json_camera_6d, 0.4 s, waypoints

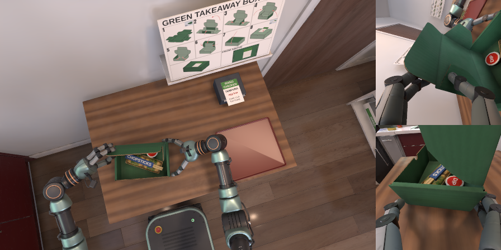R -79 145 1101, -83 31 46, -25 -95 20, 126, tips 0 -75 144, 12 79 143, -12 75 144. L -281 96 929, 81 -56 20, 6 41 91, 34, tips 0 28 145, 12 -26 146, -12 -21 145. Base. Camera 1147, 0 -21 -98
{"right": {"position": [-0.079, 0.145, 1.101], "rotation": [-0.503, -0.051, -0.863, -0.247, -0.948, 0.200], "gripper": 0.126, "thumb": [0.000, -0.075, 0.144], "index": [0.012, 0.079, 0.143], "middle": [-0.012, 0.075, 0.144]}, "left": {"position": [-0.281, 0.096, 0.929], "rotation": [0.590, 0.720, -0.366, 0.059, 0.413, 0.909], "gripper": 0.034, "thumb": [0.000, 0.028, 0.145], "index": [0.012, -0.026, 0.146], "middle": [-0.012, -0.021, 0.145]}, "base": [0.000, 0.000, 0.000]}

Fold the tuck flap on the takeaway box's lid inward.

{"right": {"position": [-0.080, 0.145, 1.101], "rotation": [-0.502, -0.051, -0.863, -0.252, -0.946, 0.203], "gripper": 0.126, "thumb": [0.000, -0.079, 0.143], "index": [0.012, 0.078, 0.144], "middle": [-0.012, 0.079, 0.144]}, "left": {"position": [-0.280, 0.102, 0.930], "rotation": [0.554, 0.819, -0.148, -0.005, 0.182, 0.983], "gripper": 0.011, "thumb": [0.000, 0.020, 0.144], "index": [0.012, -0.020, 0.146], "middle": [-0.012, -0.020, 0.146]}, "base": [0.000, 0.000, 0.000]}
